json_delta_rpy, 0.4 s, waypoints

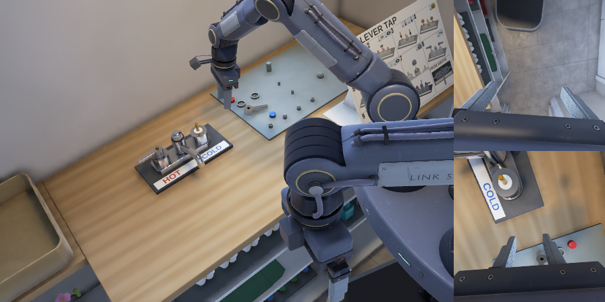R 338 -611 119, 15 0 -99, 1 -100 1, 44. L 427 127 382, 0 0 -100, 0 100 0, 110. Base. Camera 591 428 974, -15 -69 -71, -93 35 -14

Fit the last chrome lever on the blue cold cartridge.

{"right": {"position": {"x": -88.1, "y": -27.7, "z": -56.1}, "rotation": {"roll": 0.3, "pitch": -0.1, "yaw": -5.8}}, "left": {"position": {"x": 0.0, "y": -0.2, "z": 0.0}, "rotation": {"roll": 0.0, "pitch": -0.1, "yaw": 0.0}}}
